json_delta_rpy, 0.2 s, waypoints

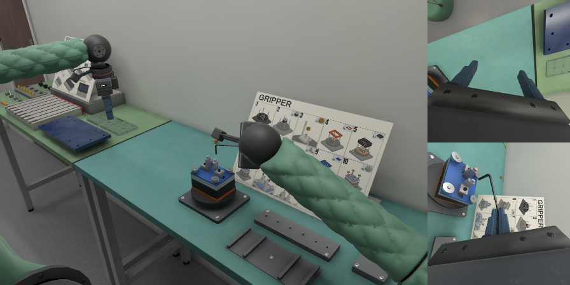R 747 -56 1051, 72 51 -48, 48 14 86, 3. L 784 459 1064, 0 0 -100, 71 71 0, 88. Camera 5 -389 1487, 77 44 -46, 47 -88 -5

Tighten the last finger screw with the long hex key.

{"right": {"position": {"x": 0.3, "y": -6.8, "z": -14.0}, "rotation": {"roll": -0.1, "pitch": 0.0, "yaw": 1.5}, "grip": 0.00}, "left": {"position": {"x": 0.7, "y": 0.6, "z": -0.8}}}
